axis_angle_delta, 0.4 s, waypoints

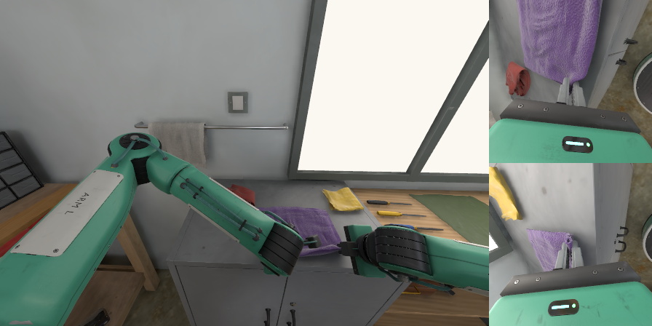R 486 -254 932, 56 4 -82, -82 -5 -57, 6. L 470 -33 932, 57 3 -82, -82 -4 -57, 6. Base. Head 6 28. Camera 145 8 1395, 88 9 -47, 11 -99 0

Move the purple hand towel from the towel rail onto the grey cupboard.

right position: -1.2 0.0 -0.6; rotation: -0.21 0.96 0.16 0.2; gripper: 0.4
left position: -1.3 -0.1 -0.6; rotation: 0.40 0.84 0.36 0.1; gripper: 0.4
base: 0.0 0.0 0.0
head: 0.0 0.1
